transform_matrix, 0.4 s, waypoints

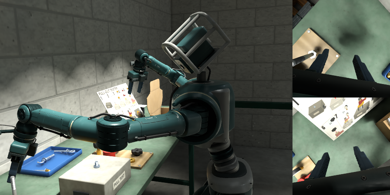R 406 -345 271, 29 -19 -94, -56 -83 -1, 60. L 616 415 123, 32 11 -94, 37 -93 2, 60. Base. Camera 8 1136 509, 21 -96 -18, -98 -21 -4
right matrix: 0.776 -0.561 0.288 0.406 -0.529 -0.828 -0.188 -0.345 0.344 -0.006 -0.939 0.271; gripper: 0.060
left matrix: 0.870 0.374 0.323 0.616 0.358 -0.927 0.109 0.415 0.340 0.021 -0.940 0.123; gripper: 0.060
base: 0.000 0.000 0.000

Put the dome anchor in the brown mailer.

right matrix: 0.776 -0.561 0.288 0.406 -0.528 -0.828 -0.189 -0.344 0.344 -0.006 -0.939 0.271
left matrix: 0.870 0.374 0.322 0.616 0.359 -0.927 0.108 0.415 0.340 0.021 -0.940 0.123
base: 0.001 0.008 0.018
